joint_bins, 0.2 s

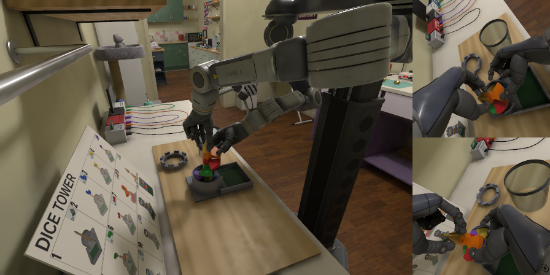R joints 32 -28 -63 107 -65 -50 143, 422 -26 128, 78 47 -42, 33 -87 -36, 35, tips 16 12 124, 15 81 126, 6 43 74, -10 40 66, -21 39 59. L joints 20 89 -104 86 96 -54 -15, 453 -3 167, -5 25 -97, -19 95 25, 19, tips 16 -29 124, 24 -63 125, 6 -63 125, -10 -43 56, -22 -42 51. Torso joints 629. Base. Camera 628 560 502, -27 -85 -46, -95 32 -4

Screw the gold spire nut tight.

128 128 128 128 128 128 128 54 128 128 129 128 128 128 128 128 128 128 128 128 128 128 128 121 120 138 109 154 102 30 10 128 128 128 128 128 128 128 128 128 128 128 128 128 128 128 128 128 128 128
